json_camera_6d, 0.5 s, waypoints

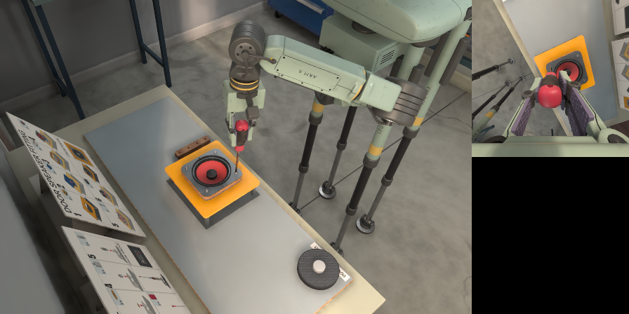R 11 -56 945, -5 69 73, -97 14 -20, 28. Base. Camera 921, 0 -66 -75
{"arm": {"position": [0.011, -0.056, 0.945], "rotation": [0.240, 0.714, -0.658, -0.970, 0.145, -0.197], "gripper": 0.028}, "base": [0.000, 0.000, 0.000]}

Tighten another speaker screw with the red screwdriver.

{"arm": {"position": [0.012, -0.056, 0.945], "rotation": [0.450, 0.664, -0.597, -0.892, 0.309, -0.328], "gripper": 0.019}, "base": [0.000, 0.000, 0.000]}
